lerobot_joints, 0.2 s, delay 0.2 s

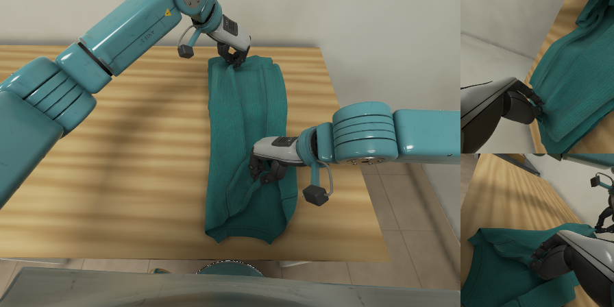R joints 82 46 -89 137 55 -61 51, 354 -59 849, -19 6 -98, 67 74 -9, 0, tips 17 47 121, 22 58 126, 3 50 123. L joints 82 12 -59 65 -114 66 133, 667 27 906, 38 12 -92, -14 99 7, 0, tips 16 -52 120, 22 -59 126, 2 -51 123. Torso joints 230. Base. Camera 168 3 1268, 51 2 -86, 5 -100 0
{"right_j1.pos": 82.2, "right_j2.pos": 45.8, "right_j3.pos": -89.3, "right_j4.pos": 136.6, "right_j5.pos": 54.6, "right_j6.pos": -61.5, "right_j7.pos": 50.9, "right_grip.pos": 0, "right_thumb_x.pos": 16.6, "right_thumb_y.pos": 46.7, "right_thumb_z.pos": 121.4, "right_index_x.pos": 22.4, "right_index_y.pos": 57.7, "right_index_z.pos": 125.7, "right_middle_x.pos": 2.9, "right_middle_y.pos": 50.1, "right_middle_z.pos": 122.9, "left_j1.pos": 81.7, "left_j2.pos": 11.8, "left_j3.pos": -58.6, "left_j4.pos": 64.9, "left_j5.pos": -114.1, "left_j6.pos": 66.0, "left_j7.pos": 132.7, "left_grip.pos": 0, "left_thumb_x.pos": 15.5, "left_thumb_y.pos": -52.2, "left_thumb_z.pos": 119.6, "left_index_x.pos": 22.4, "left_index_y.pos": -59.0, "left_index_z.pos": 126.5, "left_middle_x.pos": 2.1, "left_middle_y.pos": -50.7, "left_middle_z.pos": 123.2, "t1.pos": 230.4, "forward.pos": 0.0, "left.pos": 0.0, "turn_left.pos": 0.0}

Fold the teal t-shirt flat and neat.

{"right_j1.pos": 79.6, "right_j2.pos": 45.8, "right_j3.pos": -90.5, "right_j4.pos": 136.3, "right_j5.pos": 49.5, "right_j6.pos": -60.5, "right_j7.pos": 51.2, "right_grip.pos": 0, "right_thumb_x.pos": 20.2, "right_thumb_y.pos": 75.7, "right_thumb_z.pos": 103.8, "right_index_x.pos": 19.0, "right_index_y.pos": 30.4, "right_index_z.pos": 111.6, "right_middle_x.pos": 4.6, "right_middle_y.pos": 41.9, "right_middle_z.pos": 118.2, "left_j1.pos": 80.5, "left_j2.pos": 12.0, "left_j3.pos": -58.9, "left_j4.pos": 64.7, "left_j5.pos": -114.4, "left_j6.pos": 64.8, "left_j7.pos": 132.2, "left_grip.pos": 0, "left_thumb_x.pos": 20.7, "left_thumb_y.pos": -76.9, "left_thumb_z.pos": 103.6, "left_index_x.pos": 18.8, "left_index_y.pos": -30.0, "left_index_z.pos": 111.9, "left_middle_x.pos": 4.4, "left_middle_y.pos": -41.9, "left_middle_z.pos": 118.4, "t1.pos": 230.4, "forward.pos": 0.0, "left.pos": 0.0, "turn_left.pos": 0.0}
